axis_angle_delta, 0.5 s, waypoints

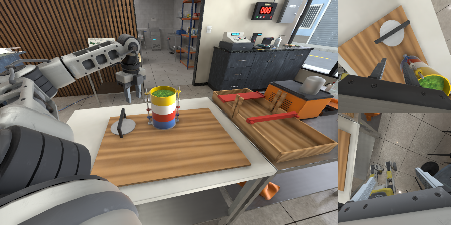R 313 -255 386, 0 0 -100, 0 -100 0, 110. L 352 523 204, -2 12 -99, 98 18 0, 46. Base. Head 44 35. Camera 103 62 473, 59 57 -57, 70 -71 0

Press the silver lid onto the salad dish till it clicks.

right position: 0.0 0.0 0.0
left position: -4.0 7.5 -8.2; rotation: -0.15 0.02 -0.99 32.6
base: 0.0 0.0 0.0
head: -0.1 0.0
